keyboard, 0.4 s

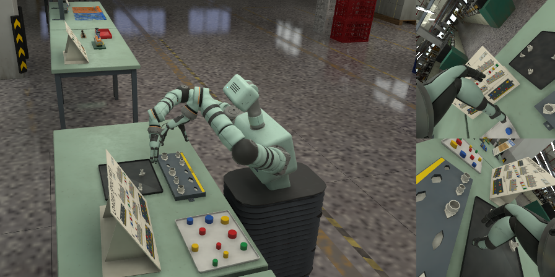R -201 976 1739, 2 100 -1, -10 0 -100, 39, tips 13 13 105, 18 65 106, 4 65 105. L -98 754 1490, 0 100 0, 95 0 32, 81, tips 13 10 103, 18 -89 104, 3 -90 105. Base. Camera 1056, 2 44 90, 100 -4 0

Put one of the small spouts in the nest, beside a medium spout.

R> a54 f17 s27 e17 x1
